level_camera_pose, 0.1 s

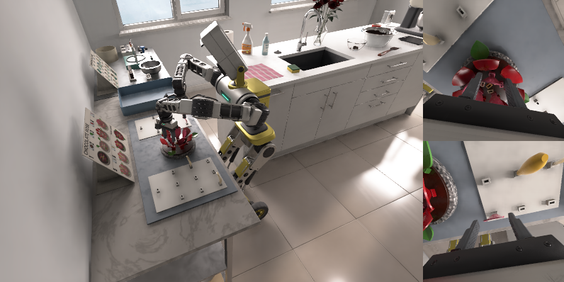R -226 793 1217, 0 100 0, -37 0 93, 64. L -272 778 954, -3 100 -3, -85 -1 53, 50. Base. Camera 895, -3 65 76, 100 5 0
R444698554500600500463500593064 L432694488497600497415499553050 B500500500

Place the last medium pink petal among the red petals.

R444703554 L432696488497600496415499553046
